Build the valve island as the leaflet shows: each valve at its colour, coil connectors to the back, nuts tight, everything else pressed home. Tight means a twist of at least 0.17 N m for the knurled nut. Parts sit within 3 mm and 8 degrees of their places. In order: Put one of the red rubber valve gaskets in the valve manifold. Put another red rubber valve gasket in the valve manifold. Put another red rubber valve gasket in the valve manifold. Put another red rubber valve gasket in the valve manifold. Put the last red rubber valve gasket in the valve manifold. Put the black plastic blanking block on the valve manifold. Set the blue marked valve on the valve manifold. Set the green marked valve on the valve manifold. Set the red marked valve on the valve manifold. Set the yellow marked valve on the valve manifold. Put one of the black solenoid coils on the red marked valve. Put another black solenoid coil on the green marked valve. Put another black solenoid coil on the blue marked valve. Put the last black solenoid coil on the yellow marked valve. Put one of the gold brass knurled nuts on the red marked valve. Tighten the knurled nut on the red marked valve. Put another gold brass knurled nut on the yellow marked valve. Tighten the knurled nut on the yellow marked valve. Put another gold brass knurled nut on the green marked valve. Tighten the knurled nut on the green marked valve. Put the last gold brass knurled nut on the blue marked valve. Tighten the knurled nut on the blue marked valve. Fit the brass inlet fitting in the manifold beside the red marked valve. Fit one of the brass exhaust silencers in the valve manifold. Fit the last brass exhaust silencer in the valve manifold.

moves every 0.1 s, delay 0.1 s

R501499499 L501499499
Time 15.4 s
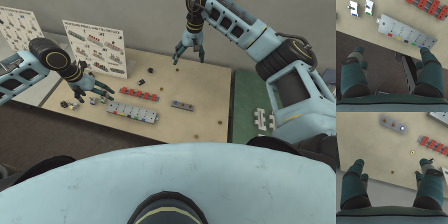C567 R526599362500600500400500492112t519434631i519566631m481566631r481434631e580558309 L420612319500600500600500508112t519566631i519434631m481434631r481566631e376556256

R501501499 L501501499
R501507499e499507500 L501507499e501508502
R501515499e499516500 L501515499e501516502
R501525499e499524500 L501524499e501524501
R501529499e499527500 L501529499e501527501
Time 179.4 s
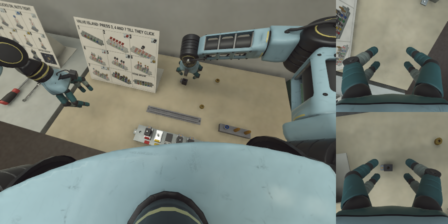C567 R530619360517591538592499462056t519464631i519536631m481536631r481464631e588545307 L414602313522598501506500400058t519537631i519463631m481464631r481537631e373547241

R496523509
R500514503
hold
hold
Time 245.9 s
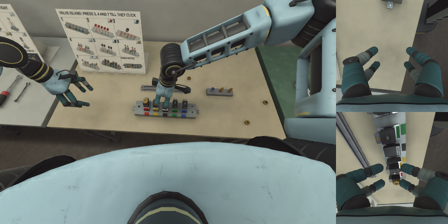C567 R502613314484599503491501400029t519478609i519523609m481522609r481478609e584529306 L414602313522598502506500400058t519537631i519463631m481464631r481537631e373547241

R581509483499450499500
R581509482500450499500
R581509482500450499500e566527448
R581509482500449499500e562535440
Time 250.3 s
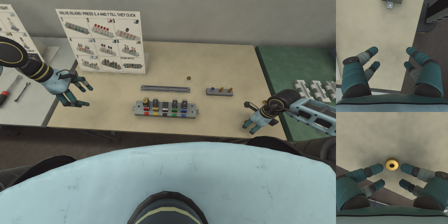C567 R609643291510599488577500563029t519478609i519523609m481522609r481478609e627551235 L414602313521598502506500400058t519537631i519463631m481464631r481537631e373547241

Rt500505500i500495500m500495500
Rt500505500i500495500m500495500r500505500
Rt500505500i500495500m500495500r500505500
Rt500505500i500495500m500495500r500505500
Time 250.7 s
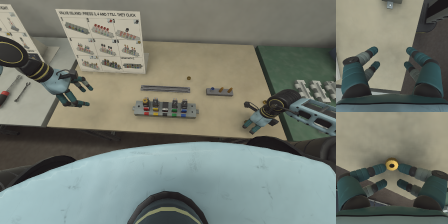C567 R609643291510599488577500563018t519483609i519517609m481517609r481483609e627552235 L414602313521598501506500400058t519537631i519463631m481464631r481537631e373547241

Rt500499500i500501500m500495500r500505500
Ri500501499m500495500r500505500
Rm500495500r500505500
Rm500495500r500505500
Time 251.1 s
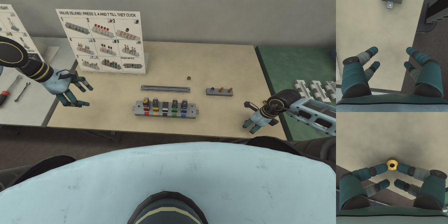C567 R609643291510599488577500564015t519485609i519516609m481511609r481489609e627552235 L414602313522598502506500400058t519537631i519463631m481464631r481537631e373547242

Rm500495500r500505500
Rm500498500r500503500
Rt500502499i500497499m500499499r500501499
Rt500504498i500495498m500497497r500503497
Ri500495498m500496497
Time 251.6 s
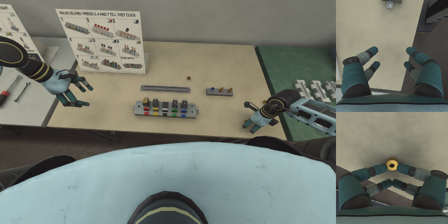C567 R609643291510599488577500563015t519485609i519516608m481507609r481493609e627552235 L414602313521598502506500400058t519537631i519463631m481464631r481537631e373547241

hold
Ri500495498r500503498
Rt500504498i500494497m500496497r500504497
Rr500505497
Rt500505497i500493496m500495496r500505496
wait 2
R500498499
R499496499
R498492499500499500500
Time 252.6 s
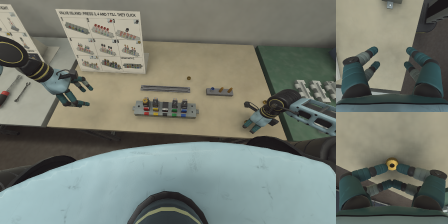C567 R609643291510599488577500563014t519486609i519515609m481506608r481494608e627552235 L414602313521598501506500400058t519537631i519463631m481464631r481537631e373547241

R496488500500498500500
R491486501500495500500
R485485503500492500500
R478486504500489500500
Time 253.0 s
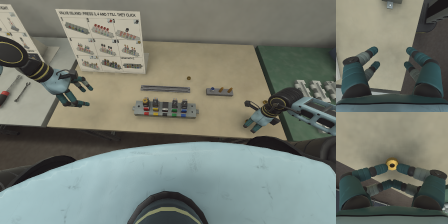C567 R608640291510599488576500565014t519486609i519515609m481506608r481494608e626551234 L414602313521598502506500400058t519537631i519463631m481464631r481537631e373547241

R472486506500487500500
R467487506500484500500
R463488507500482500500
R460488508500480500500
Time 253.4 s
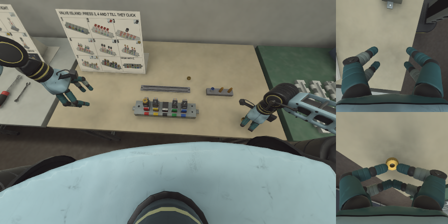C567 R600636293512599489567500574014t519486609i519515609m481506608r481494608e627551237 L414602313521598501506500400058t519537631i519463631m481464631r481537631e373547241

R459488508500480500500
R459488508500480500500
R459488508500480501500
R458488508500479501500
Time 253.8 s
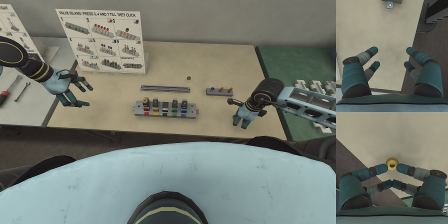C567 R586631297515599493547499588014t519486609i519515609m481506608r481494608e627551250 L414602313521598502506500400058t519537631i519463631m481464631r481537631e373547241

R458488508500479501500
R458488509500479501500
R459488508500480500500i500492495r500505497e488497547
R459488508500480500500e484495548
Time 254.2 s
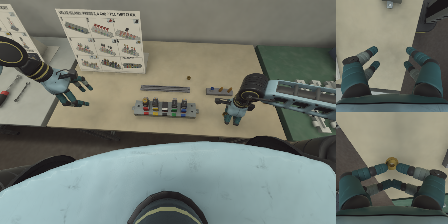C567 R575628299516599495528500596014t519486609i519515609m481506608r481494608e626551260 L414602313521598502506500400058t519537631i519463631m481464631r481537631e373547241

R459488508500480500500e482494547
R459488508500479501500e479492546
R459488508500479501500e476493544
R459487508500479501500
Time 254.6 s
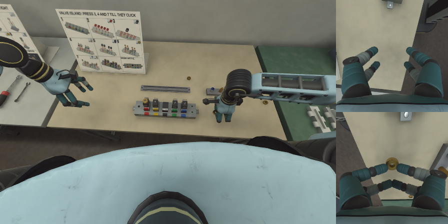C567 R562625302517599499507500600014t519486609i519515609m481506608r481494608e621550275 L414602313521598502506500400058t519537631i519463631m481464631r481537631e373547241

R459488508500480501500
R458488509500480501500
R459488509500480501500
R459488508500479500500
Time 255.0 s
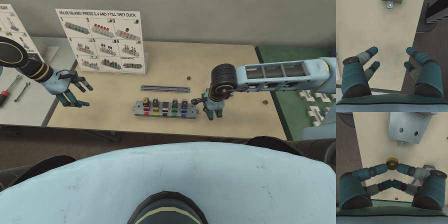C567 R549621306516599502484500599014t519486609i519515609m481506608r481494608e612547288 L414602313521598501506500400058t519537631i519463631m481464631r481537631e373547241

R459487508500479500500
R459488507500479500500
R459487508500480501500
R459488508500480501500
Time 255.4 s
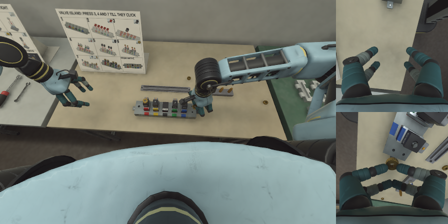C567 R536617309516599506462501593014t519486609i519515609m481506608r481494608e602545299 L414602313521598501506500400058t519537631i519463631m481464631r481537631e373547241

R459488508500480501500
R459488508500479501500e465491518
R460488508501479501500
R460488508501479501500
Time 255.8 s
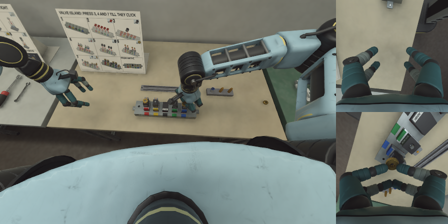C567 R523613312514599508443501582014t519486609i519515609m481506608r481494608e590543306 L414602313521598501506500400058t519537631i519463631m481464631r481537631e373547241

R460488509501479501500
R459489508500479501500
R459490508500479501500
R459492508500479501500
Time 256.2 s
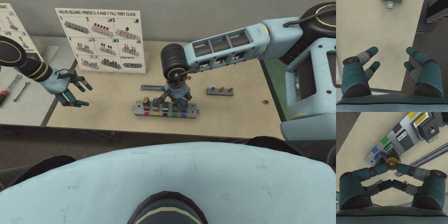C567 R508609315511599512424501565014t519486609i519515609m481506608r481494608e576540311 L414601313521598502506500400058t519537631i519463631m481464631r481537631e373547241

R460495508500480501500
R462500508500481501500
R465505508501482501500
R471511506501485501500
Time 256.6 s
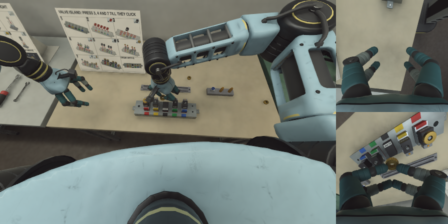C567 R497607318508599513413501549014t519486609i519515609m481506608r481494608e568540313 L414601313521598501506500400058t519537631i519463631m481464631r481537631e373547241

R478516504501488501500
R486518502501492501500
R493518501
R498515500
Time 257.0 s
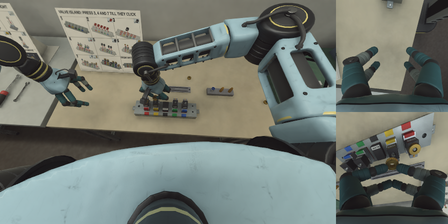C567 R489612320506599515407500536014t519486609i519515609m481506608r481494608e561543313 L414601313522598502506500400058t519537631i519463631m481464631r481537631e373547241

R500510500t500504498i500491494
hold
R501502499
hold
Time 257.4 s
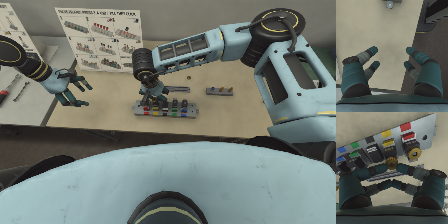C567 R488616320506599515406500535013t519485609i519515609m481506608r481494608e560545314 L414601313522598502506500400058t519537631i519463631m481464631r481537631e373547241

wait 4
R502499499
hold
hold
hold
R502500499
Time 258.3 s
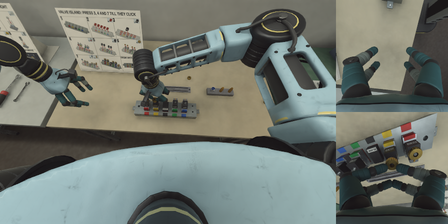C567 R488616320505599515406500535013t519485609i519515609m481506608r481494608e560545314 L414601313522598502506500400058t519537631i519463631m481464631r481537631e373547241

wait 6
R501500499
R501502499
R502503499
R502505499
R501505499
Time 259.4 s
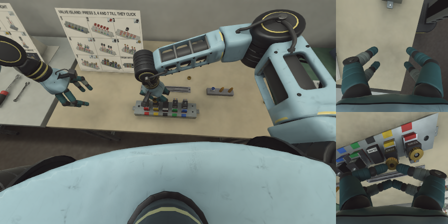C567 R488617320505599515406500535013t519485609i519515609m481506608r481494608e560545314 L414601313522598502506500400058t519537631i519463631m481464631r481537631e373547241

R501506499
R501505499
R501505499
hold
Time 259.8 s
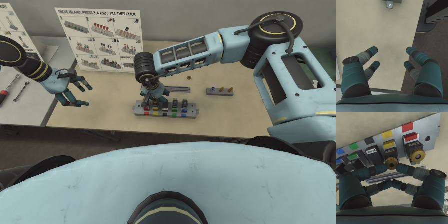C567 R488619320505599515406500535013t519485609i519515609m481506608r481494608e560546314 L414601313522598502506500400058t519537631i519463631m481464631r481537631e373547241

hold
hold
R502502499500505499500i500493495m500495497
R504502499500513499500m500496497r500504497
R505502498500526500500t500504499i500494496
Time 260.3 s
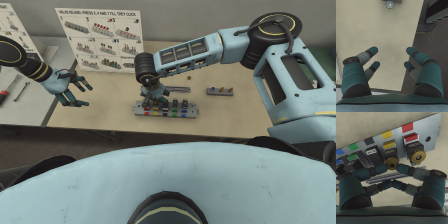C567 R488619320505599515406500535013t519485609i519515608m481506608r481494608e560546314 L414602313522598502506500400058t519537631i519463631m481464631r481537631e373547241

R507502496500537500500m500496498
R508502495500546500500t500503499r500503498
R508502494500551500500
R507502492501554499500
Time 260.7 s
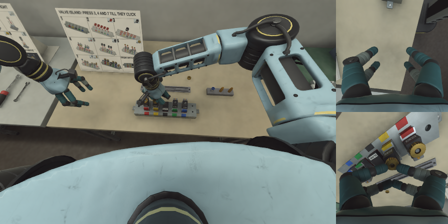C567 R490619320510599512423500564014t519486609i519515608m481506608r481494608e559547314 L414601313522598502506500400058t519537631i519463631m481464631r481537631e373547241

R506502492501555499500
R505502491501555499500m500497498
R504502491500555500500i500494497
R502502490500555500500
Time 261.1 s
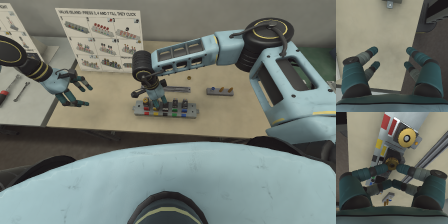C567 R492619317516599503477500597014t519485609i519515608m481506608r481494608e558550314 L414601313522598502506500400058t519537631i519463631m481464631r481537631e373547241

R501502490500555499500
R500502490500555499500
R498502491500555499500
R497502491500555499500
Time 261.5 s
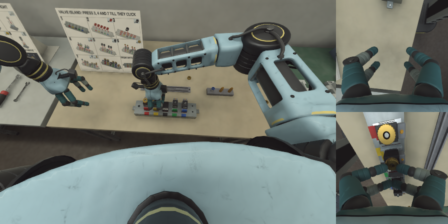C567 R491619314515599494535500594014t519485609i519515608m481506608r481494608e559552314 L414601313522598502506500400058t519537631i519463631m481464631r481537631e373547241

R496502492500555499500
R495502493500555499500
R494502494500555499500
R493502495500555500500
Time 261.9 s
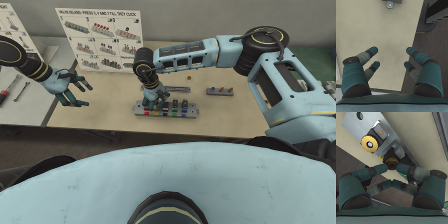C567 R490619312510599488577500564014t519485609i519515608m481506608r481494608e560553314 L414601313522598502506500400058t519537631i519463631m481464631r481537631e373547241

R493502497500556500500
R493502498500556500500
R492502499500555500500
R492502501499555500500
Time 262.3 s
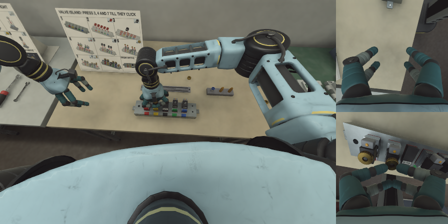C567 R487619310501599485600500503014t519485609i519515608m481506608r481494608e562554314 L414601313522598502506500400058t519537631i519463631m481464631r481537631e373547241

R493502502499555500500
R493502503499555500500e505500499
R494502504499555500500e503497500
R495502506500555500500e503497500
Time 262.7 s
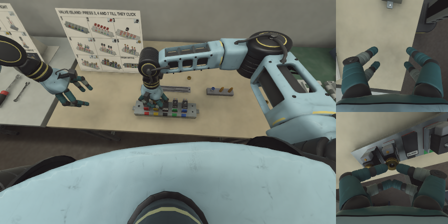C567 R484619311493599486589500454014t519485609i519515608m481506608r481494608e564555313 L414602313522598502506500400058t519537631i519463631m481464631r481537631e373547241

R496502507500555500500e503499500
R497502507500555500500e505503499
R498502508500555501500e504503499
R499502509500555501500e503503499
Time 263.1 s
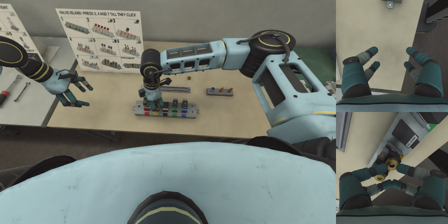C567 R482620313487599493548500412014t519485609i519515608m481506608r481494608e565555313 L414602313522598502506500400058t519537631i519463631m481464631r481537631e373547241

R500502509500555501500e501501500
R502502509500554501500
R503502508500550500500
R503502506500540500500
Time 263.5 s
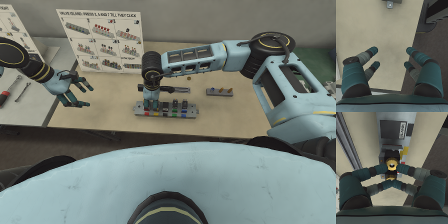C567 R481620316485599502491500400014t519485609i519515608m481506608r481494608e566555313 L414603313522598502506500400058t519537631i519463631m481464631r481537631e373547241

R503502504500529500500
R503502502500517501500
R502502501500509501500
R502502500
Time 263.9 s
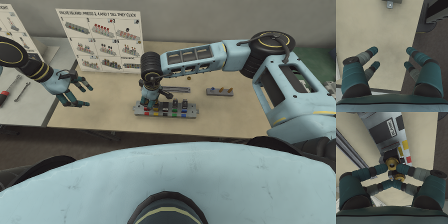C567 R482620318486599507456500410014t519485609i519515608m481506608r481494608e565555313 L414602313522598502506500400058t519537631i519463631m481464631r481537631e373547241

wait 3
R502501499t500502500i500497499m500498499r500502499
Rt500500501i500499500m500499500r500499500
R502500499t500498500i500502500m500502500r500498500
R502500499500499500500t500495500i500505500m500504500r500496500
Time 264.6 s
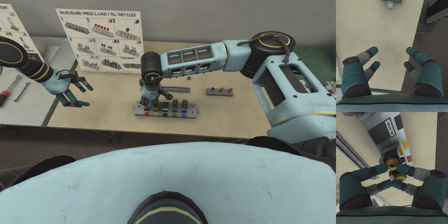C567 R482620318486599507453500412014t519486609i519515609m481506609r481493609e566555313 L414602313522598502506500400058t519537631i519463631m481464631r481537631e373547241

R501500498500492500500t500490500i500509500m500515500r500487500
R499500496500483500500t500493500i500509501r500487500
R498500493500466500500t500498500i500503500
R498500491500450500500i500499500r500495500
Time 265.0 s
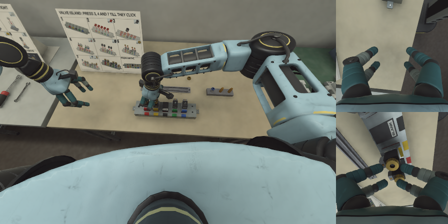C567 R482620317486599505467500406030t519477609i519524609m481519609r481481609e565555313 L414602313522598502506500400058t519537631i519463631m481464631r481537631e373547241

R500500489500437501500i500498500
R502500487499429501500
R505499487499425501500
R507499488500424500500
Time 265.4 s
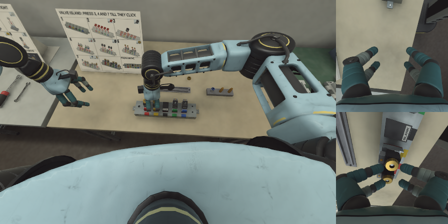C567 R481620314485599495527499404027t519479609i519522609m481521609r481479609e566555313 L414602313522598502506500400058t519537631i519463631m481464631r481537631e373547241

R509499489500424501500
R511500491500424501500
R513500493500423500500
R514499496500423500500
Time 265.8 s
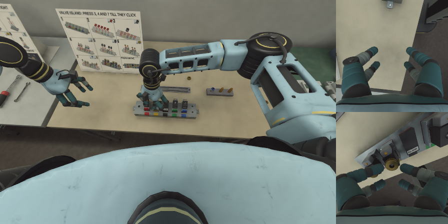C567 R484620311493599486589499455027t519479609i519522609m481521609r481479609e564556313 L414602313522598502506500400058t519537631i519463631m481464631r481537631e373547241

R514499499500423500500
R514499501499424500500
R513500504499423500500
R513500506499424500500
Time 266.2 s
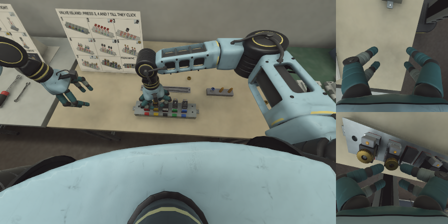C567 R489620310508599486589500545027t519479609i519522609m481521609r481479609e561554313 L414602313522598502506500400058t519537631i519463631m481464631r481537631e373547241

R511500509500423500500
R508499510500424500500
R505499511500423500500
R503499512500424500500
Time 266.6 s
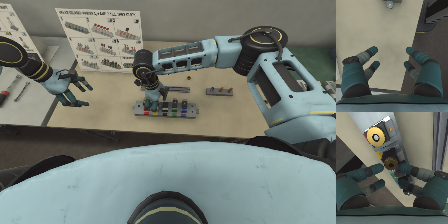C567 R492620313515599494537500593027t519479609i519522609m481521609r481479609e559553313 L414602313522598502506500400058t519537631i519463631m481464631r481537631e373547241

R500500513500424500500
R498499512500424500500
R495500510500426500500
R494499508500431500500
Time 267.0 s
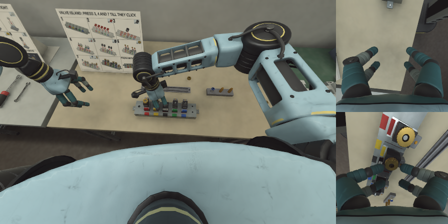C567 R491620318515599507457500590027t519479609i519522609m481521609r481479609e559550314 L414602313522598502506500400058t519537631i519463631m481464631r481537631e373547241

R494499506500445500500
R496499503500460500500
R498500501500477500500
hold
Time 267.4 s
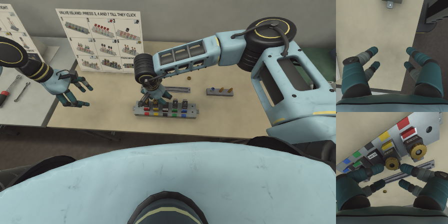C567 R489620320509599514414500551027t519479609i519522609m481521609r481479609e559548314 L414602313522598502506500400058t519537631i519463631m481464631r481537631e373547241

hold
hold
hold
Rt500505500i500495500m500495500r500505500
hold
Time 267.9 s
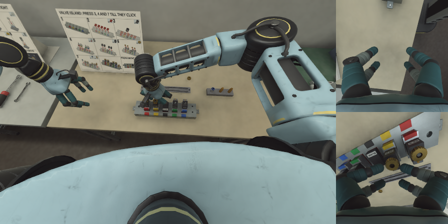C567 R489620320508599514411500546027t519479609i519522609m481521609r481479609e560548314 L414602313522598502506500400058t519537631i519463631m481464631r481537631e373547241

Rt500505500i500495500m500495500
Rt500505500i500495500m500495500r500505500
Rt500505500i500495500m500495500r500505500
Rt500499500i500501500m500495500
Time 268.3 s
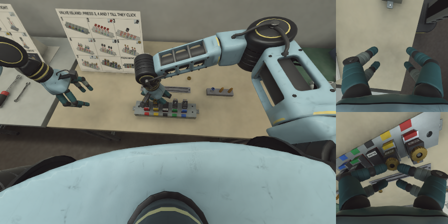C567 R489620320508599514411500546015t519485609i519516609m481515609r481485609e560548314 L414602313522598502506500400058t519537631i519463631m481464631r481537631e373547241

Rm500495500r500505500
Rm500495500r500505500
Rm500495500
Rm500495500r500505500
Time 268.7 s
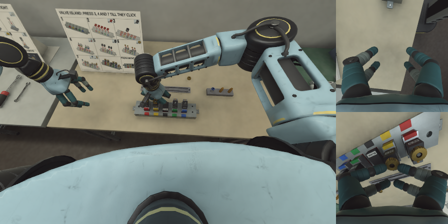C567 R489620320508599514411500546018t519483609i519517609m481509609r481491609e560548314 L414602313522598501506500400058t519537631i519463631m481464631r481537631e373547241

Rm500495500r500505500
Rt500501500i500499500m500500499r500500499
Rt500503499i500496498m500498498r500502498
Ri500495498m500497497r500503497
hold
Rt500502499
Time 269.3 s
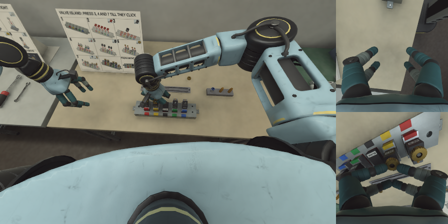C567 R489620320508599514411500546014t519485608i519515608m481506608r481493608e560548314 L414602313522598502506500400058t519537631i519463631m481464631r481537631e373547241

R501502499t500502499i500497499m500497498
Rt500503499i500496498m500496498r500503498
Rr500504498
Rt500503498i500495497m500495497r500505497
Rt500504498i500494497m500495496
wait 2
R503501499501507500500
R504501498501516500500
R506501497500532500500t500503499i500495498m500496498
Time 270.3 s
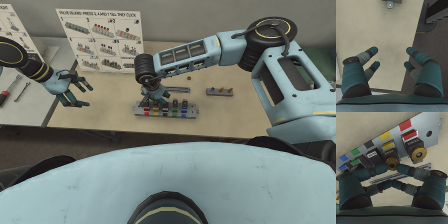C567 R489620320508599514414500551014t519485608i519515608m481505608r481494608e560548314 L414602313522598502506500400058t519537631i519463631m481464631r481537631e373547241

R508502495500546500500e495502500
R508502492500557500500r500504498
R508502490500564499500m500496497
R506502489500567499500
